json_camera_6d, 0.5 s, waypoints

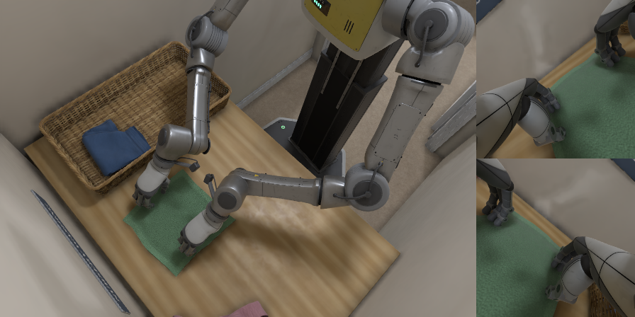R -254 121 1121, -8 47 88, -68 62 -39, 39, tips 14 23 134, 25 78 135, 6 78 136, -11 78 131. L -126 236 1069, -8 47 88, 75 -55 36, 38, tips 14 -24 134, 25 -78 135, 7 -78 135, -11 -79 131. Base. Camera 1089, 6 -46 -89
{"right": {"position": [-0.254, 0.121, 1.121], "rotation": [0.732, 0.626, -0.268, -0.676, 0.623, -0.393], "gripper": 0.039, "thumb": [0.014, 0.023, 0.134], "index": [0.025, 0.078, 0.135], "middle": [0.006, 0.078, 0.136], "ring": [-0.011, 0.078, 0.131]}, "left": {"position": [-0.126, 0.236, 1.069], "rotation": [-0.655, -0.688, 0.313, 0.752, -0.552, 0.360], "gripper": 0.038, "thumb": [0.014, -0.024, 0.134], "index": [0.025, -0.078, 0.135], "middle": [0.007, -0.078, 0.135], "ring": [-0.011, -0.079, 0.131]}, "base": [0.000, 0.000, 0.000]}

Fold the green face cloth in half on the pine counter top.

{"right": {"position": [-0.253, 0.124, 1.129], "rotation": [0.732, 0.626, -0.269, -0.676, 0.623, -0.392], "gripper": 0.039, "thumb": [0.014, 0.024, 0.134], "index": [0.025, 0.078, 0.135], "middle": [0.006, 0.078, 0.136], "ring": [-0.011, 0.078, 0.131]}, "left": {"position": [-0.126, 0.239, 1.078], "rotation": [-0.654, -0.689, 0.313, 0.753, -0.551, 0.360], "gripper": 0.039, "thumb": [0.014, -0.024, 0.135], "index": [0.025, -0.078, 0.135], "middle": [0.007, -0.079, 0.136], "ring": [-0.011, -0.079, 0.131]}, "base": [0.000, 0.000, 0.000]}
